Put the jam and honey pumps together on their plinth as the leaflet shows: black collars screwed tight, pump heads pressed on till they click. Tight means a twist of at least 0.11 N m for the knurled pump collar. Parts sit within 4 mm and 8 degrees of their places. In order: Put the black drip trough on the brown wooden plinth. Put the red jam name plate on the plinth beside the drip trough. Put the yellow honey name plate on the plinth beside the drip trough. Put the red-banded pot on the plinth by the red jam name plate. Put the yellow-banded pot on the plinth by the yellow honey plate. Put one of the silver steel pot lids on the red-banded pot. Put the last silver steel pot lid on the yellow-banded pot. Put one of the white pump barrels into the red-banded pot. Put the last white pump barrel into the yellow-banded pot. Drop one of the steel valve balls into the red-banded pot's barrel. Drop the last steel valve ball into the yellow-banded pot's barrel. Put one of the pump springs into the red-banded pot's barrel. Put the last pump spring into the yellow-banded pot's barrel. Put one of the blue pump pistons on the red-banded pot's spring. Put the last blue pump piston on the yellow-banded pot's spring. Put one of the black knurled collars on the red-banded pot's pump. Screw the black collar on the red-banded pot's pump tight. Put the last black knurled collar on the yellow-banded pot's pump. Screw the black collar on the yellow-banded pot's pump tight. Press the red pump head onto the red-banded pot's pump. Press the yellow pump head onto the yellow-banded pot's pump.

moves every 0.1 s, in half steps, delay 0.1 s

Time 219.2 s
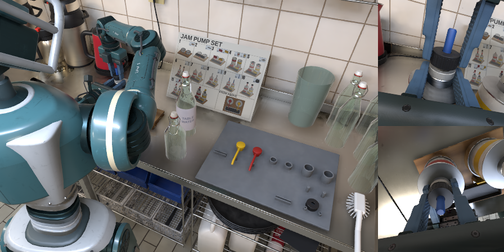C543 R419660504501600501574500432036e466596444 L424665506552501586586500448037e334672417

R499500504500612500500
R499500504500612500500
R499500504500614500500
R500500502500606500511
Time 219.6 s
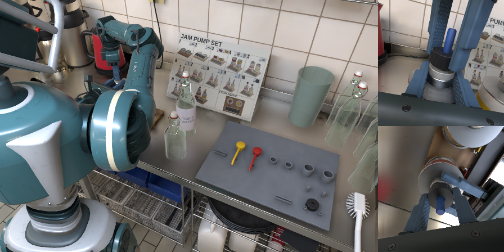C543 R419660504501600501501501400036e465594444 L424665506552501586586500448037e334672417

R500500502500568500500
R500500502500526500500
hold
R500498500500500500500
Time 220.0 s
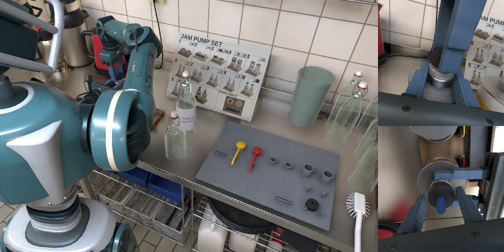C543 R419660504501600501471502404047e464593444 L424665506552501585585500448037e334672417

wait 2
R500500500
hold
R500500500500492500500
R500500498500454500500
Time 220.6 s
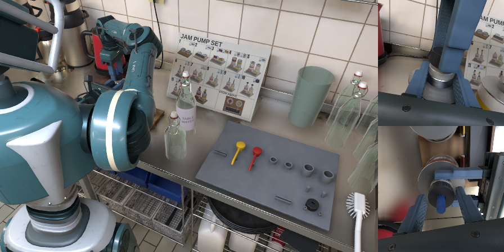C543 R419660504501600501473502404047e464593444 L424665506552501585585500448037e334672417

R500500498500414500500
R502500499500392500500
R500500498500388500500
R500502498500386500500
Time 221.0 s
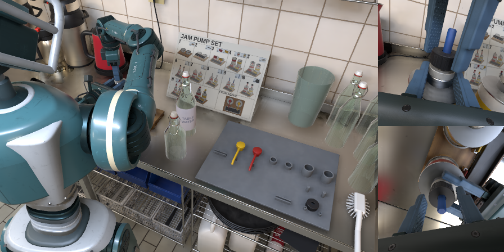C543 R419659504501600501541501409047e465595444 L424665506552501585585500448037e334672417

R500502498500386500500
R502500500500386500500
R502500500500386500500
R500500500500386500500
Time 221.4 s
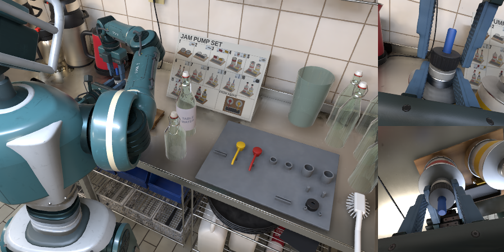C543 R419659504501600501595499469047e466597445 L424665506552501585585500448037e334672417

R500502500500386500500
R500502500500386500500
R502500500500388500500
R502500500500388502500e502498500
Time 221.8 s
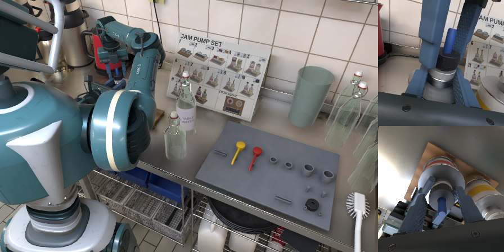C543 R419660504502600502588498548047e467598445 L424665506552501585585500448037e334672417

R500500500500386502500
R500500500500386500500
R500502498500386500500
R502500500500386500500
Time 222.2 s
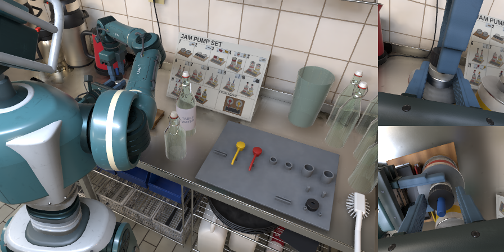C543 R419660504501600502524498597047e467598445 L424665506552501585585500448037e334672417

R500500500500386500500
R500500500500388500500
R500500500500388500500
R500500500500386500500
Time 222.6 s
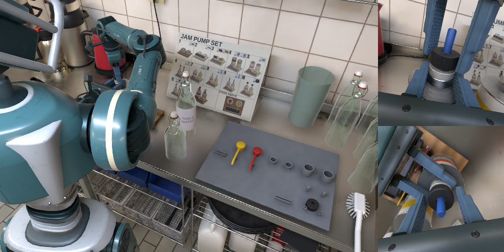C543 R420660504501600502455499589047e467599445 L424665506552501585585500448037e334672417

R500500500500386500500
R500502500498386500500
R500500500498386500500
R500500500500386500500
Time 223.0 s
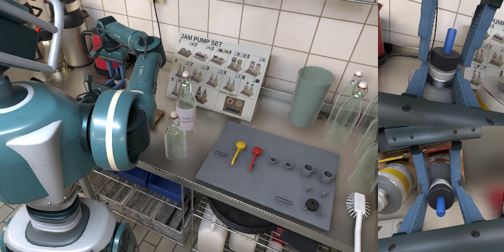C543 R419660504501600501404501527047e468601445 L424665506552501585585500448037e334672417

R500500500500394502460
R500500500500434502460
R500500500500474500460
R500500500500496498462
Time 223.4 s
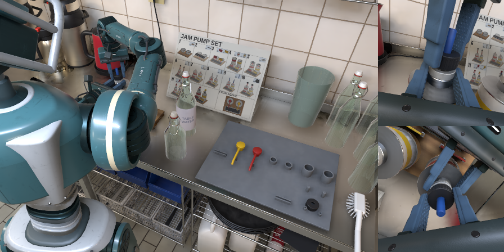C543 R420660504501600502406501467037e468602445 L424665506552501585585500448037e334672417

hold
R500500500500500500500
hold
hold
R500500500500546500500
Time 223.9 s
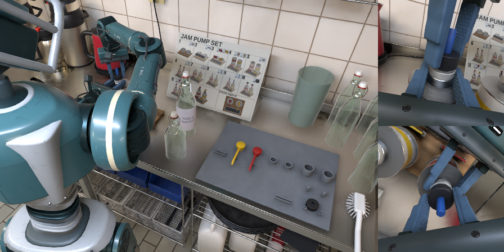C543 R419660504501600502406502467037e468602445 L424665506552501585585500448037e334672417

R500500500500592500500
R500500500500612500500e498490500
R500500500500612500500
R500500500500614500500
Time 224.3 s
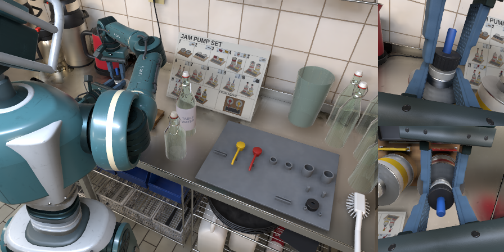C543 R420660504501600502407501538037e467600445 L424665506552501585585500448037e334672417

R500500500500614500500
R500500500500614500500
R498500500500614500500
R498500500500614500500
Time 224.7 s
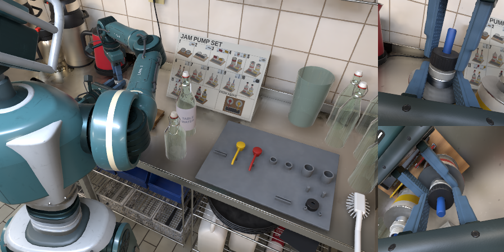C543 R420660504501600501465499594037e467600445 L424665506552501585585500448037e334672417

R498500500500612500500
R498500500500612500500
R498500500502614500500
R498500501502614500500
